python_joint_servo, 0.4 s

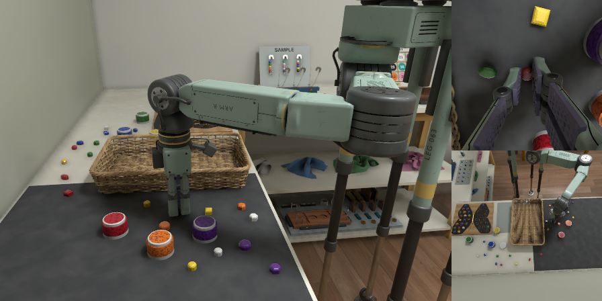R joints -55 94 89 109 86 89 135, 700 0 24, 0 0 -100, 17 99 0, 13. Torso joints 610. Base. Camera 868 635 437, -37 -84 -40, -92 40 0
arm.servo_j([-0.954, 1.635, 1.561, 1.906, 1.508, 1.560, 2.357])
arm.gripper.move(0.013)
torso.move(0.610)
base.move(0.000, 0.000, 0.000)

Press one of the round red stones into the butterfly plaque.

arm.servo_j([-0.952, 1.664, 1.522, 1.904, 1.467, 1.587, 2.354])
arm.gripper.move(0.000)
